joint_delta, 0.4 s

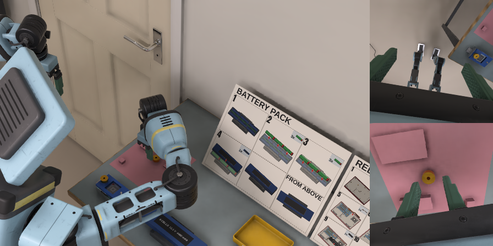R joints 123 43 -92 89 -88 91 -32, 572 -257 898, 0 0 -100, -98 21 0, 38. L joints 143 17 -73 84 -69 115 -104, 466 61 1155, 0 0 -100, 0 -100 0, 110. Torso joints 359. Base. Camera -590 -871 2437, 63 27 -73, 42 -91 2

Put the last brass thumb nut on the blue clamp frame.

R489497503491493495343500
